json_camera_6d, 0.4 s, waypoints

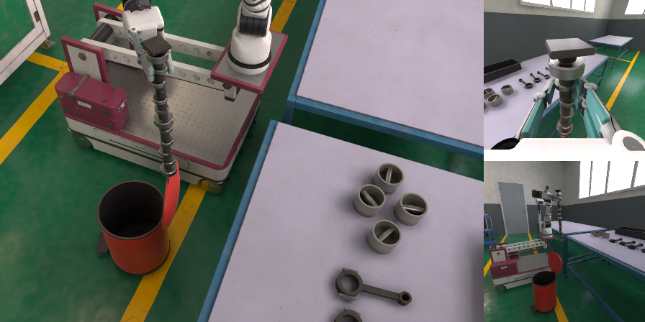R -181 -206 986, 35 88 -31, -92 26 -29, 32. Camera 1807, 9 -58 -81
{"arm": {"position": [-0.181, -0.206, 0.986], "rotation": [0.176, -0.394, -0.902, -0.918, 0.265, -0.295], "gripper": 0.032}}

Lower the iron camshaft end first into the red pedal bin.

{"arm": {"position": [-0.278, -0.228, 1.040], "rotation": [0.169, -0.407, -0.898, -0.922, 0.258, -0.290], "gripper": 0.000}}
